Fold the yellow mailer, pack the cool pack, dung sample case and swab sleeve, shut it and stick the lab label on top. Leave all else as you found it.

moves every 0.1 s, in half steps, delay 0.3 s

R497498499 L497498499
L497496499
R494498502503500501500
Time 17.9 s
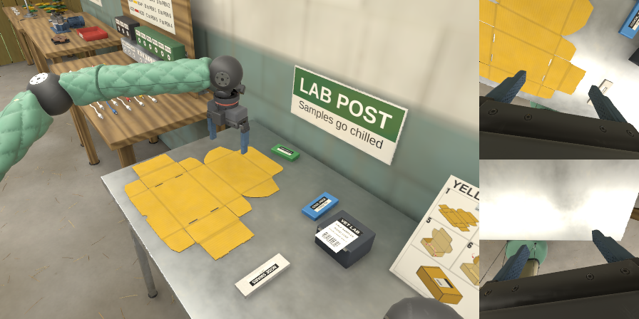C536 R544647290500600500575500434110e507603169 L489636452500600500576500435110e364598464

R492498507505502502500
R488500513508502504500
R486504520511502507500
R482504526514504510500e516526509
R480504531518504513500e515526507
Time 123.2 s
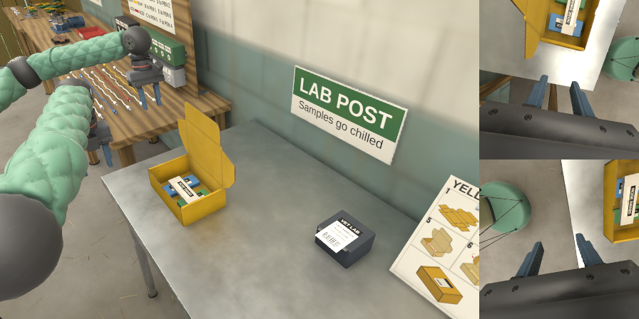C536 R399641431500600500581500558057e427574308 L423632508509599485418499443039e300612544

R598508477517502511500e524560444 L526506507
R603504479518502513497e524564449 L527506509
R601504486518500513496e521564460 L524506508
R604502492518500513500e519562472 L518504508
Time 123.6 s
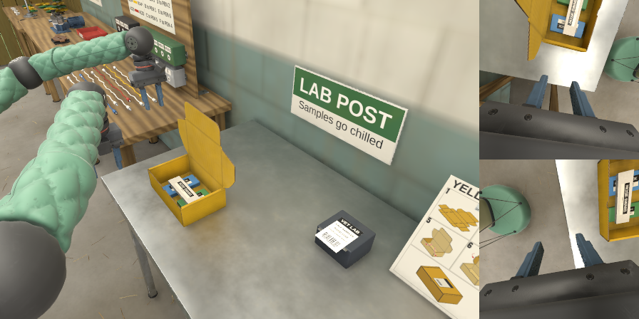C536 R409641429495600506581500558055e430580300 L426633509509599485418499443039e302612543

R603502496517500511500e517560483 L513502506
R604500500519502510500e517558494 L514502503
R603500500519502510496e517558500 L518504504
R604500500517500511500e516556509 L522506507
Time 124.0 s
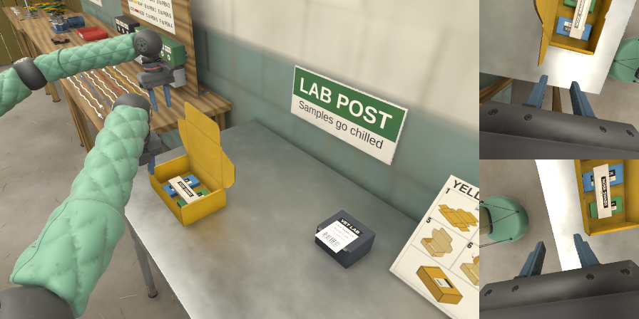C536 R432643426485597518581501558050e434592289 L431635512509599485418499443039e306612542

R609502500518500513500e515556518 L524506508
R608502503518500513500e514556527 L520506508
R606498505519502512496e514552538 L517504505
R603496513519502510500e513548553 L514504503
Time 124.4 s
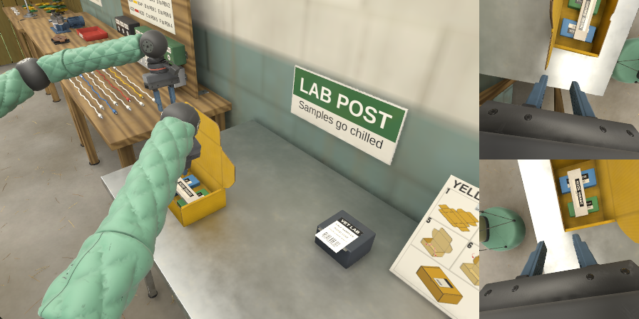C536 R455643426477592531582501558046e436602286 L435637513509599485418499443039e309612541

R599496519517502511500e514548572 L513510501
R599498525517500511500e512546589 L511516500
R593500532517500511500e508542602 L506520498
R552512532511502507500e501534578 L503514497
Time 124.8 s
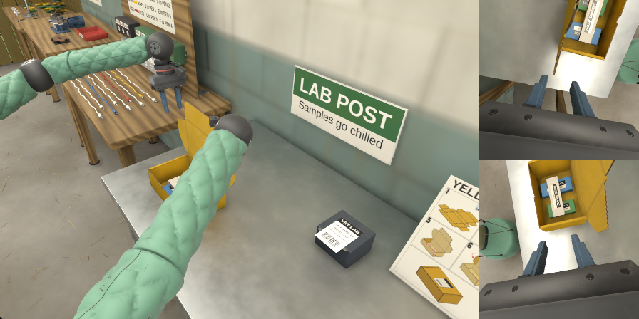C536 R479644428469585543582501558042e439612291 L440639515509599485418499443039e312613540

R510520526505502502497e499526549 L500508496
R493512511
R494498502
hold
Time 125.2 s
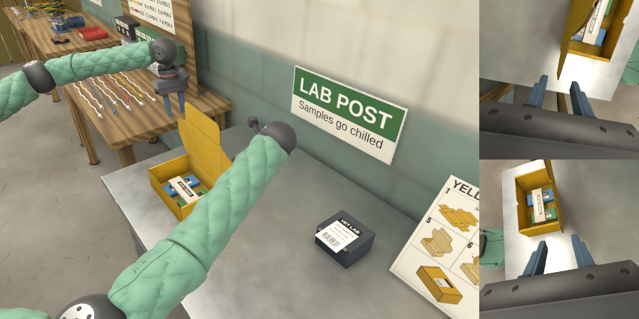C536 R498645434462577552582502557042e440619306 L442643515509599485418499443039e313615539

hold
hold
hold
hold
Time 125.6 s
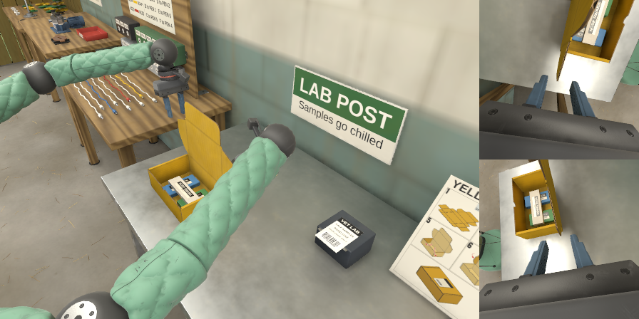C536 R497647436463577552582501557039e440620307 L442644515509599485418499443039e313615539

hold
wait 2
R497498497 L499496496
L498496494
hold
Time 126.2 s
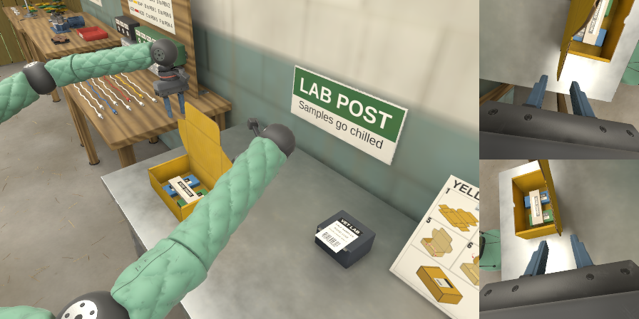C536 R497647436463577552582501557039e440620307 L442644515509599485418499443039e313615539

R499496496
hold
R497498499 L499498498
R490512508 L501516497
R484526519501500502500 L504536494498500501500
R480538527 L504550492e522522496
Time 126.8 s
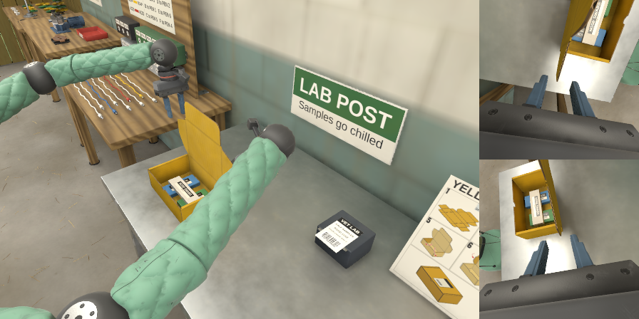C536 R497647436463577552582501557039e440620306 L442644515509599485418499443039e313615539

R478542527 L505552492e516522496
R480534520 L503542490
R485522512 L499532492
R491508505500500500500 L500512494
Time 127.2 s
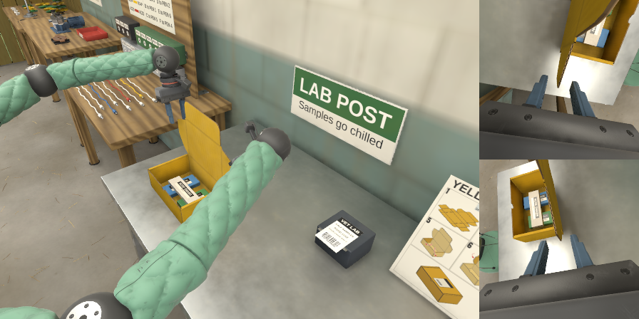C536 R494653440462576552582502557039e441622308 L443651514508598484418498443039e314618540

hold
hold
R499496498500500500461 L499496498500500500460
hold
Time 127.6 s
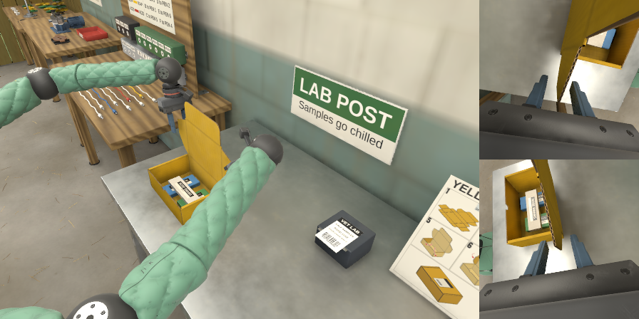C536 R491659444462576552582502557039e441625310 L443659513508598484418498443039e314621540

hold
hold
hold
hold
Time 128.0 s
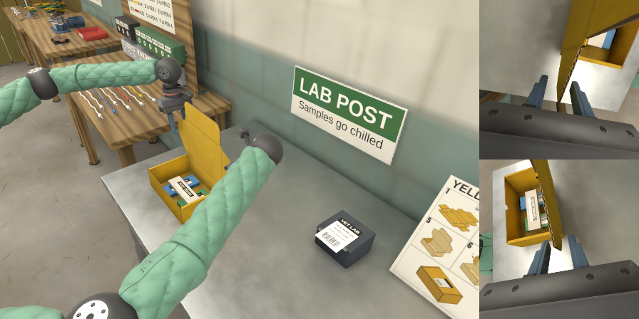C536 R492659444462576552582502557021e441625310 L444659513508598484418498443030e314621540

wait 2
R491496493501512497500 L493496492502488499500
R485498488503524497500 L487496488503476497500
R480498486502532495500e499496451 L483496483505468496500
R479498489503536497500e499492451 L483496483503464497500e494502502
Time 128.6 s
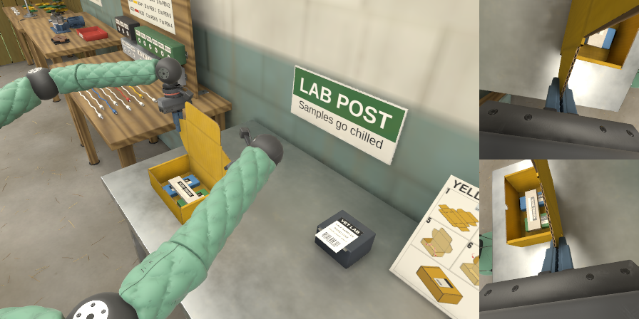C536 R492659444462576552582502557002e441625310 L444659513508598484418498443002e314621540

R477498489503536497500e498488454 L485498482502462495500e494498502
R477500489504538494500 L484498480504462494500e492494503
R476502492505538496500 L483500478504462494500e496502501
R476500494505538496500 L487498477502460495500e500502500
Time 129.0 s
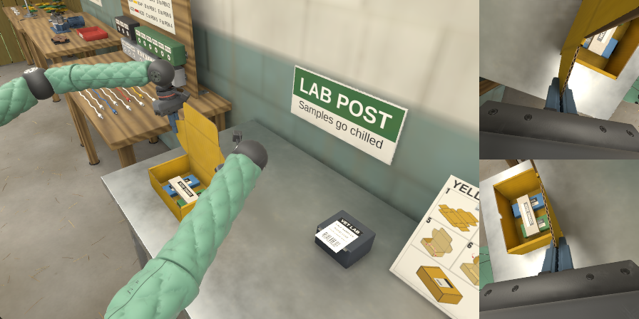C536 R488659442477576560593499538002e441623296 L440659511514598489432502426002e309621542

R476500494505538496500 L490500478502460493500e502500499
R477502496505538496500 L490500478502462493500
R475502496506538498500 L491500476502462493500
R478502498506538498500 L493500475500462494500
